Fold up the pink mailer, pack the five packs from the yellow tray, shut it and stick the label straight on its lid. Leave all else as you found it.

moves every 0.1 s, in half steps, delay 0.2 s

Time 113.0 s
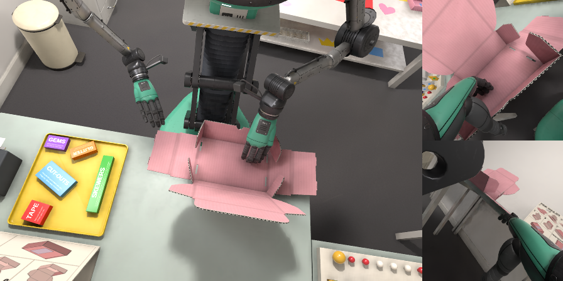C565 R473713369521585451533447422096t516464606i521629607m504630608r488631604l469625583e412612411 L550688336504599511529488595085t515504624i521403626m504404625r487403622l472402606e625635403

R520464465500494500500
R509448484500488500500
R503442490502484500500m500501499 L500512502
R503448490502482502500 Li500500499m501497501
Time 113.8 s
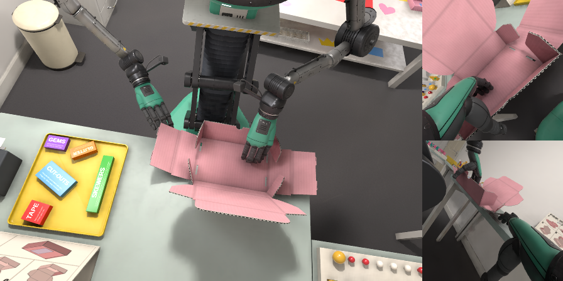C565 R480698358526586456545449427096t515464607i521629607m504629609r488631604l469625583e407602410 L550688336504599510529489595084t515503625i521404625m504404625r487403622l472402606e625635403

R501468486506478502500m499502498 Lt499500500
R503472484504478502500 Lm500496502
R505474484504478504500
R505476482504478504500
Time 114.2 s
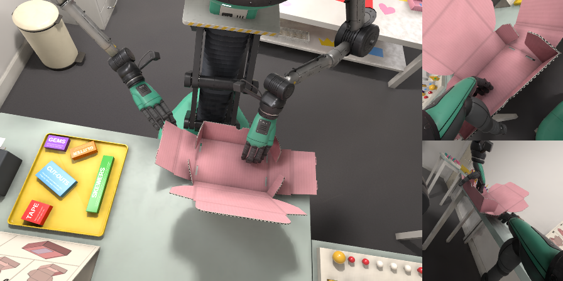C565 R480692356530588463557453433096t515464607i521629607m504630608r488631604l469625583e404595410 L550688336504599510529489595085t515503625i521403625m504404625r487403622l472402606e625635403

R507476482504480504500m501502500 Lm501495501
R507478482504480504500
R509482486504484502500i500501500e499484478 Lm501494501
R507486488504488502500e498478468
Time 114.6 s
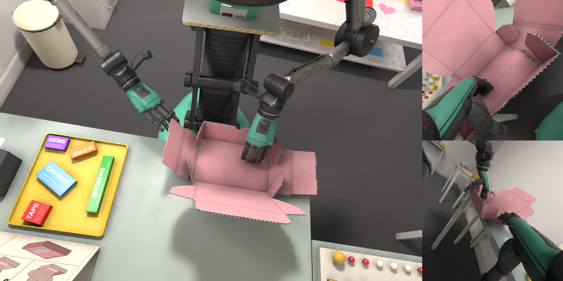C565 R481687353533590471568456441096t515464607i521629607m503631607r488631604l469625583e403590410 L550688336504599510529489595085t515503624i521403626m504404625r487403622l472402606e625635403

R503488488502490502500m500499500e500478466
R500492492i500502499e499482480
R498496496500498502500i500503498m500498500
Lm500493501
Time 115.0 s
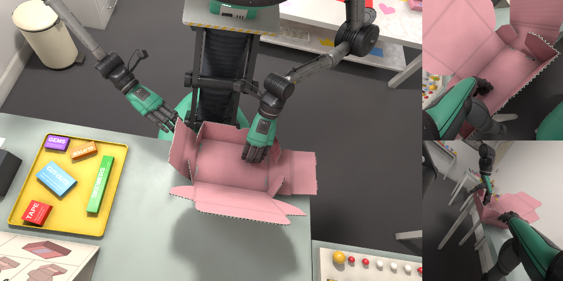C565 R482684351534591476574459447096t515464607i521628608m504632608r488631604l469625583e403587405 L550688336504599510529489595085t515503624i521403626m504404625r487403622l472402606e625635403

hold
Lt501500500
hold
Ri501503498
R502498496 Lm501493500
Lm501492500
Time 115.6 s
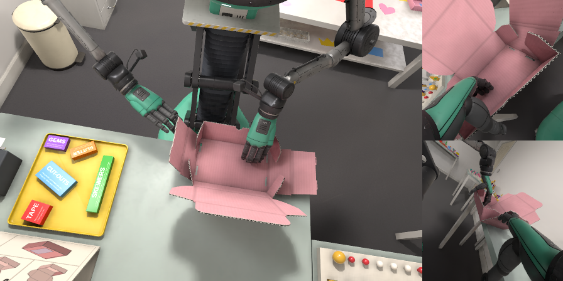C565 R482684351533591476575459448096t515464607i521629608m504630608r488631604l469625583e403585404 L550688336504599510529489595085t515503625i521403626m504404625r487403622l472402606e625635403

Ri500502498
hold
hold
R504490498506502506500t500505505i500494505m500495505r500495505l502495506
R506480498511504513500t500511509i500488510m500489510r500489509l502490511
